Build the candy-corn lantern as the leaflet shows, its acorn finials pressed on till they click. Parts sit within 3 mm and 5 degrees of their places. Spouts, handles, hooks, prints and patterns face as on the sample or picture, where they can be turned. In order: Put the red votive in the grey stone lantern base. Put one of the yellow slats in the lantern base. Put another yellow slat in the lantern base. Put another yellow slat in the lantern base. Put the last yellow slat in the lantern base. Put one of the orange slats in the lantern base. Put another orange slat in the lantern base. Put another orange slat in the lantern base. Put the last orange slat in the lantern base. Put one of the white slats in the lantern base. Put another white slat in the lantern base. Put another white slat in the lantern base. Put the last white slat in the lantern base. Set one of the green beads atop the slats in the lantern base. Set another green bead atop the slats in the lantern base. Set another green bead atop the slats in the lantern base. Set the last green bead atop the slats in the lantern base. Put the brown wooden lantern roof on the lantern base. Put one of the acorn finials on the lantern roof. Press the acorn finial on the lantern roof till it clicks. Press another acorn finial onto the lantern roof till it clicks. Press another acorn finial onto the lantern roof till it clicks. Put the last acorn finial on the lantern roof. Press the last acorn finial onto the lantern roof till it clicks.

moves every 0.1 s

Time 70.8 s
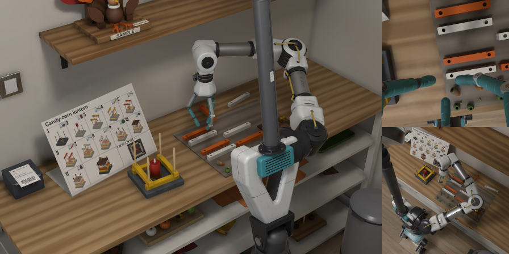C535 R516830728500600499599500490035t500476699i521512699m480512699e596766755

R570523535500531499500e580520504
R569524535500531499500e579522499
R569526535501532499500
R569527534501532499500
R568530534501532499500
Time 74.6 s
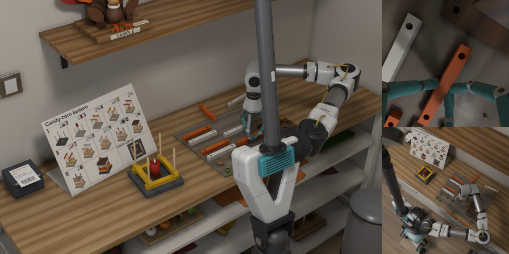C535 R562863753500600500560500420010t500484697i504508695m497509695e651789748

R489451486500501500500e491481502
R479446474e480474506
R468449462500501500500e469469509
R458456452500501500500
R452463446500502500500
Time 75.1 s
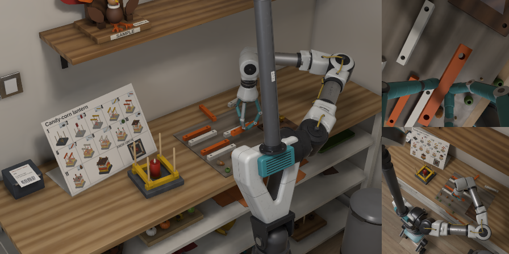C535 R555845745500600500559500419010t500484697i504508695m497509695e641779751

R447468446
R444471448499502500500e434467507
R440473451499502500500e429468503
R437475454e427469498
R433477457500502500500e425474495
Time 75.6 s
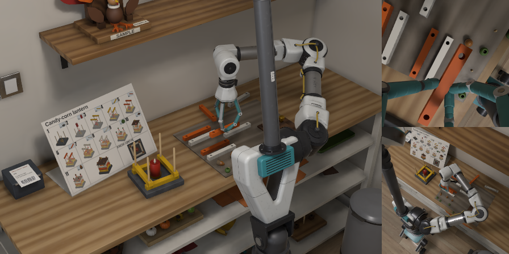C535 R530832723501600500557500418010t500484697i504508695m497509695e612764754

R431479461e426475489
R429482465500502501500
R427484468
R425486472500502501500
R423487475
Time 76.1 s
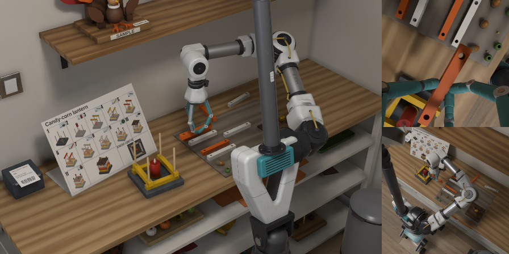C535 R505825710501600500555500416010t500484697i504508695m497509695e581756747

R422489479500502501500
R421491482
R425493485500502501500
R432495489
R443496492
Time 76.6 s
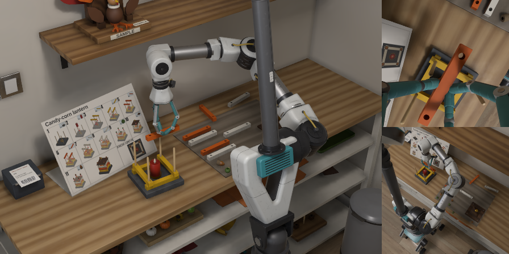C535 R473822703501600499553499415010t500484697i504508695m497509695e553756734

R456497494
R471498496
R484499497
hold
hold
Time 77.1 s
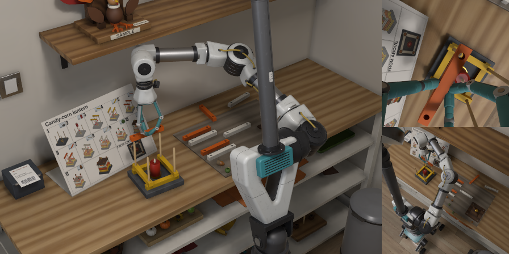C535 R458821701501600500552499415010t500484697i504508695m497509695e543758727

hold
R500499499
R500500499500501500500
R500503499500502500500e500500500
R500507499500504500500
R500511499
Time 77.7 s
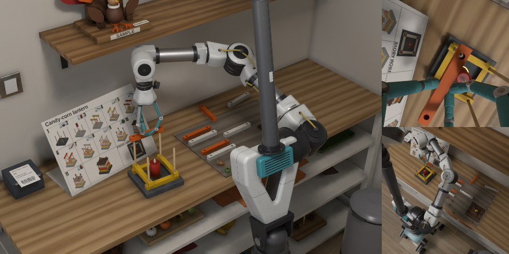C535 R458822701500600500551500414010t500484697i504508695m497509695e543758727

R500515498
R500524499
R500533499
R500542499
R500547499
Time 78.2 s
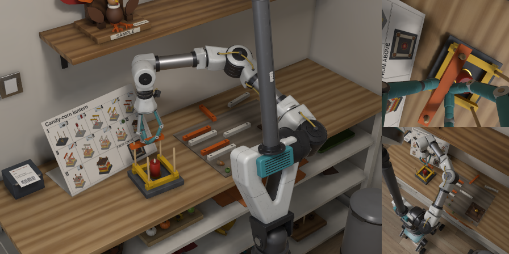C535 R458833701500600500549500413010t500484697i504508695m497509695e543762730

R500547498
R500544499t500531487i470478481m530477481
R500536498t500511496i489492495m511492495
R500526498t500499500i500500501m499500500
R500515498t500499500i501501500m499501500
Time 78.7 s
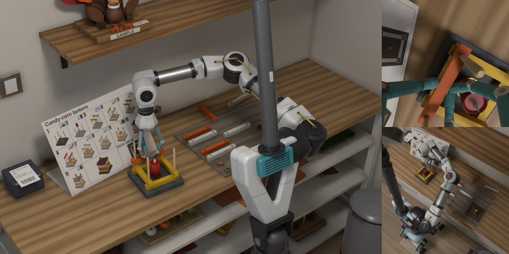C535 R458850701500600500549499413012t500483697i505509696m496509696e541769733

Rt500499500i501501500m499501500
Rt500499500i502501500m499500500
Rt500498500m498500500
Rt500498500
hold
Rt500501500
Rt500503500
hold
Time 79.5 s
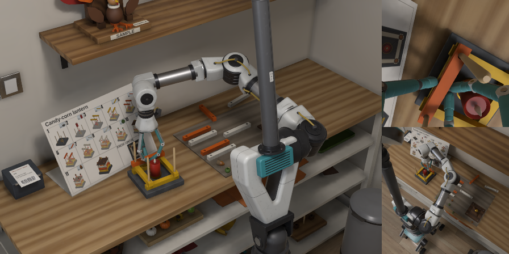C535 R458852701500600499549500413018t500480698i507511696m493511696e541770733

hold
Rt500501499
hold
hold
Rm500500499
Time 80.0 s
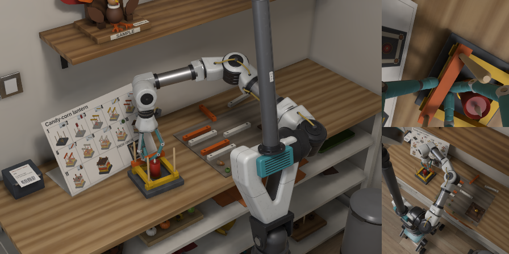C535 R458852701500600499549500413017t500481697i507511696m493511696e541770733

Rt500501500
hold
Rt500502500
hold
hold
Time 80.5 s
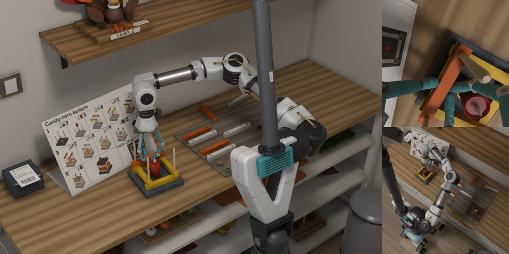C535 R458851701500600499549500413017t500482697i507511696m493511695e541770733

R500485499i501500499
R500469499m500499500
R500448499
R501435498m500499501
R506434499500497500500
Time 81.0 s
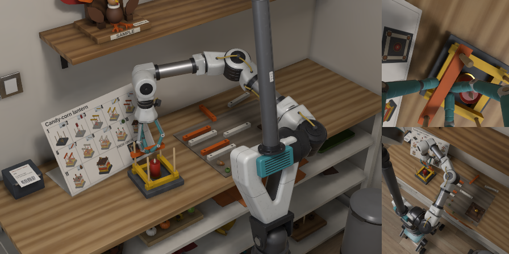C535 R458838701500600500549500413018t500482697i508511695m493512695e543764731

R515442501500493500500
R534459507500488500500
R553474512500483500500t500498501i505501502m494501501e547485526
R569486519500480500500t500495501i508501503m491501502
R577492523500478500500t500495502i509501503m490501503
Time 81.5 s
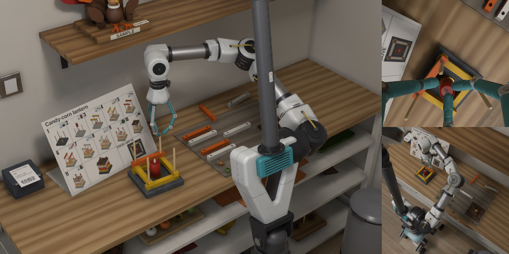C535 R473822705499600500563500423022t500481698i512512697m488511697e557756737

R579496528500477499500t500496501i507500502m492501502
R578499533500476499500i505500501
R575502539500476499500i503500501m497500501
R571504544500476499500e574519526
R565508551501477499500t500499500
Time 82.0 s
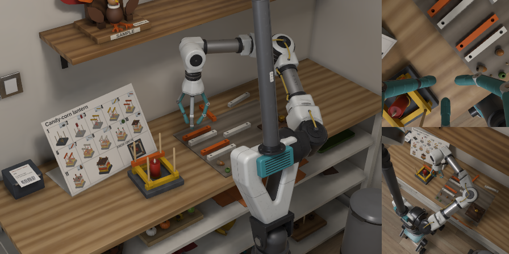C535 R504822719499600499585501448034t500477699i520512699m480512700e587761751

R559510557501477499500
R550515563501476499500
R541518569500476499500
R531521573500476499500
R522523576501476499500e527526506
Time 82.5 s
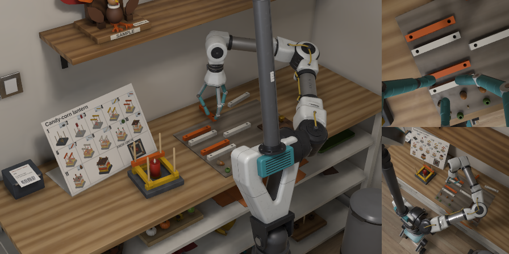C535 R523827743499600499597501475035t500476699i520512699m479512700e611772757

R512525578501476499500e515522505
R504526579501476500500e503519505
R497528579501476500500
R491528578501476500500
R486529576502476500500
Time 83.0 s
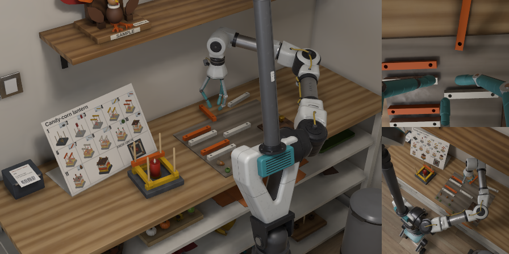C535 R525839778500600499599500511035t500476699i520512699m479512700e611780759

R482531574502477500500
R482535565502478500500
R484537552502481500500
R489535534502484501500
R493530519502488501500
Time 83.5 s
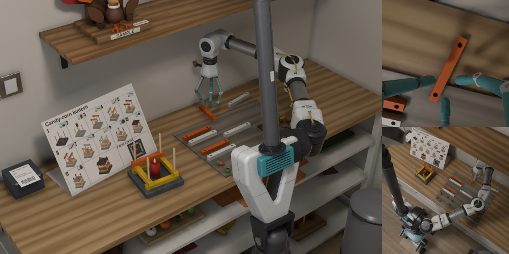C535 R519854803500600499592500539035t500476699i520512699m480512700e598788761

R497519508
hold
hold
hold
R500499498500500500500
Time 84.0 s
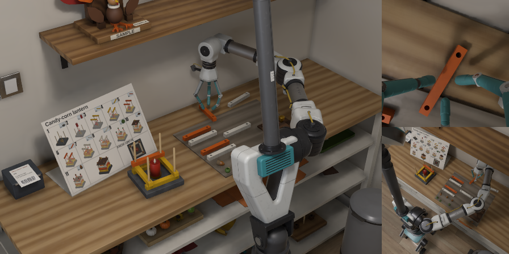C535 R518859806500600500589500545035t500476699i520512699m479512700e597790761

hold
R500502498
R500509497
R500515497500501500500
R500518497
R500515497
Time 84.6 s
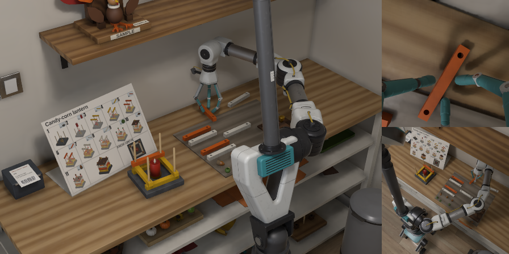C535 R519862806500600500590500544035t500476699i520512699m479512700e597792762

hold
hold
hold
Rt500504501i495497500m505497500
Rt500510501i491494500m509495500
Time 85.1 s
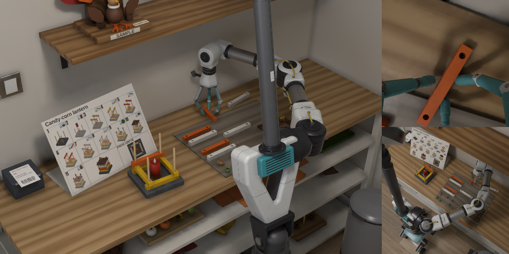C535 R519865805500600500590500544035t500476699i520512699m480512700e597793762

Rt500501500i498499500m502499500
Rt500511496i486491495m515491495
Rt500527488i468480483m533480483
Rt500542480i452472470m548471469
Rt500544478i462472474m537472473
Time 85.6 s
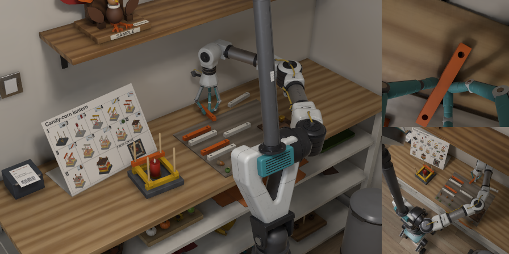C535 R519866805500600500590500544010t500482698i505507696m496507696e597793762

R500498499t500544479i459471471m540471471
Rt500541481
hold
hold
R500485496500497500500
R500472491500493500500
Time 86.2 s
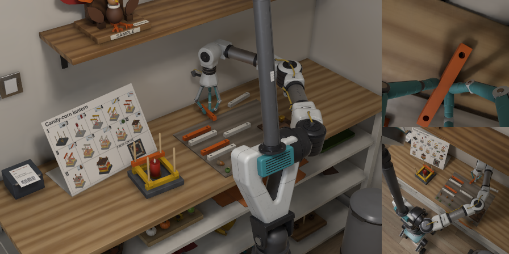C535 R519865805500600500590500544010t500484697i504508696m497508696e597793762

R500459476500487500500
R500455458500481500500e512478498
R499458440500477500500
R498465427500475499500
R497471421500475499500
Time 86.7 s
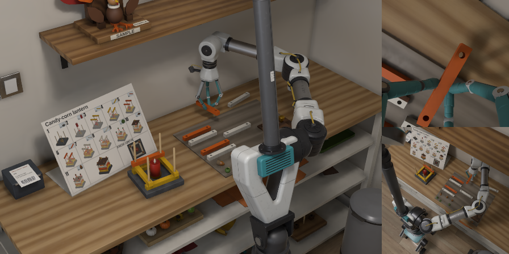C535 R518849789499600500576500566010t500484697i504508696m497508696e603785761

R494473418500474499500
R491473418499474500500
R488474418499474500500
R484474419499474500500e483487497
R480474420499474499500e474482495
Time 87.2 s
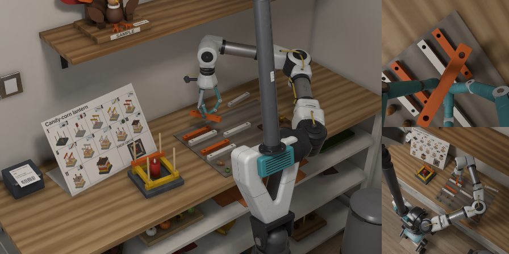C535 R515839756499600501547500588010t500484697i504508696m497508696e602780760

R477474421499474499500
R473474422499474499500
R470475423499474500500
R467474425499474500500
R464474426500474500500
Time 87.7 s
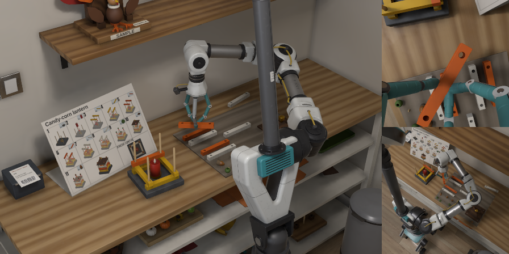C535 R505830728500600500516500599010t500484697i504508696m497508696e585772756

R460474428500474500500e440482476
R457475429500473500500e439482471
R454475431499474500500e438483466
R452476433499474500500
R452479436499475501500
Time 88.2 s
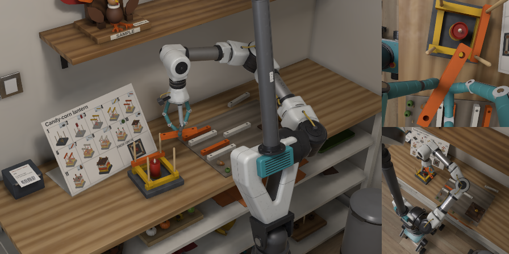C535 R486818697501600500475500597010t500484697i504508696m497508696e559764743

R456489443500477501500
R462500452500480501500
R474511467500484501500
R484518481500489500500
R493515492
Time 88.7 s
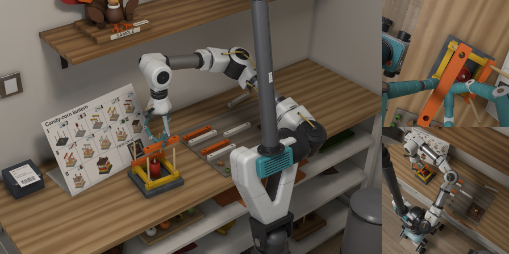C535 R472819680500600500450500587010t500484697i504508696m497508696e542764731

R498509497500497501500
hold
hold
R500499499
hold
R500501499499501501500
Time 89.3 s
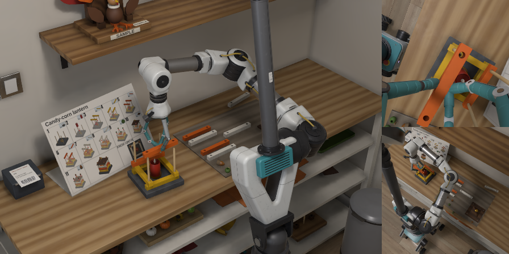C535 R472821679500600500448500585010t500484697i504508696m497508696e542766731

R501505500498502503500
R502508501497502504500
R502509500
R501513499
R501519498
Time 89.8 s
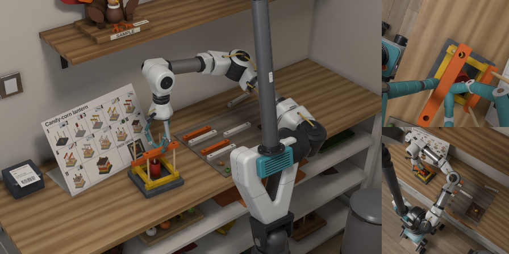C535 R472824679496600497450500586010t500484697i504508696m497508696e544768734

R500530498
R500542499e499518507
R500550499e498524508
R500554498e498526508
R500549498t500522492i478484488m522484488
